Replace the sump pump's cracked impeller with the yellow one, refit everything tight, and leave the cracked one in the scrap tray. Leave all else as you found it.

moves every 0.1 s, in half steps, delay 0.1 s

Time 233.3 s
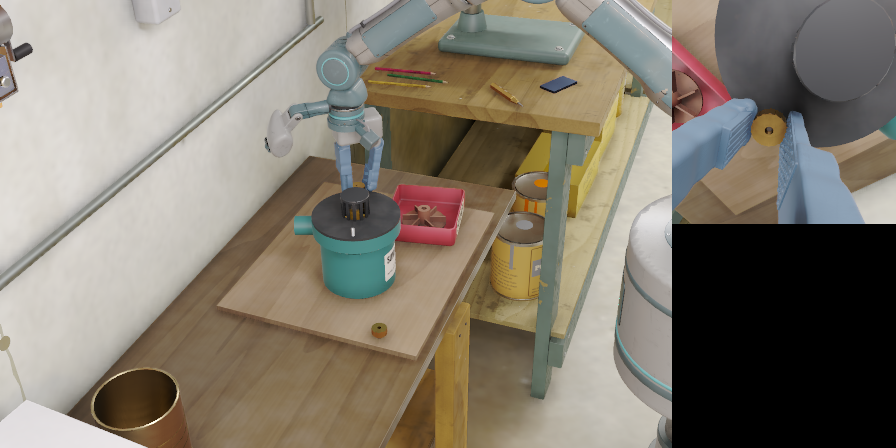C534 R495713598499600499402499482024e572599568

hold
hold
R500498497501524499500
R500498500501548499500
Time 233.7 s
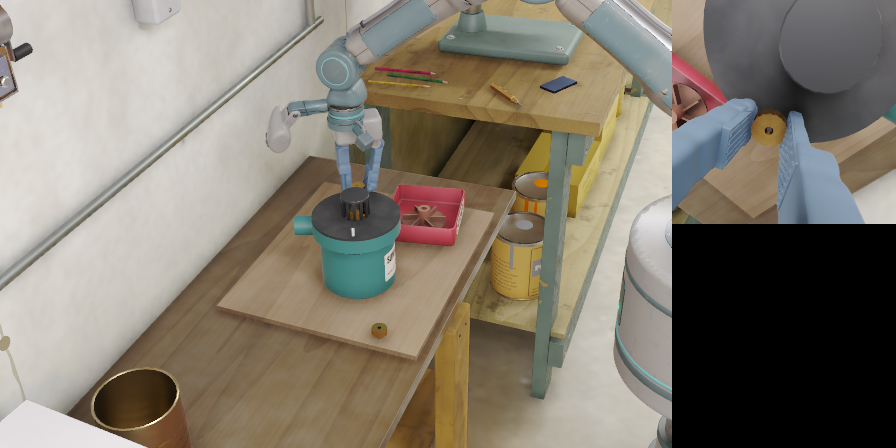C534 R495713599499600499401499485024e572599568

R500498503501560499500
R500498503501558499500
R500498500501538499500
hold
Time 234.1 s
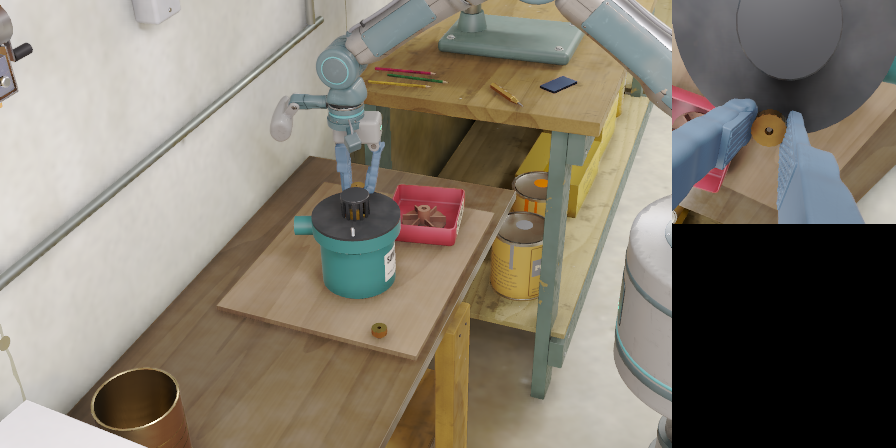C534 R495713599500600499402500522023e571600569

hold
hold
R500498500501528499500
R501498501501552499500
